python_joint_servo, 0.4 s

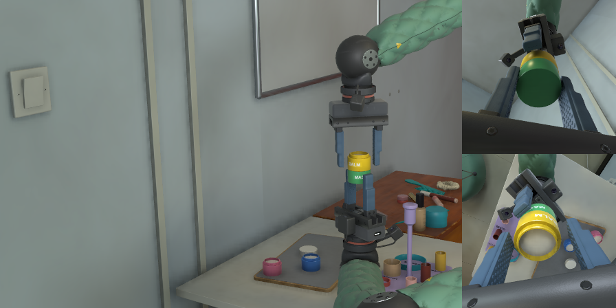R joints 144 -13 -118 82 -28 71 114, 591 361 341, 0 0 -100, 70 71 0, 62. L joints 75 70 -94 125 -105 -102 -129, 589 361 305, 0 0 100, 95 -30 0, 44. Torso joints 490. Camera -227 1612 717, 67 -71 -23, -74 -68 -4
right.servo_j([2.516, -0.221, -2.058, 1.427, -0.481, 1.243, 1.981])
right.gripper.move(0.062)
left.servo_j([1.315, 1.226, -1.637, 2.176, -1.827, -1.773, -2.243])
left.gripper.move(0.044)
torso.move(0.490)

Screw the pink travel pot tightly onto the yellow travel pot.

right.servo_j([2.501, -0.201, -2.018, 1.383, -0.510, 1.312, 1.851])
left.servo_j([1.315, 1.226, -1.637, 2.176, -1.827, -1.772, -2.242])
left.gripper.move(0.039)
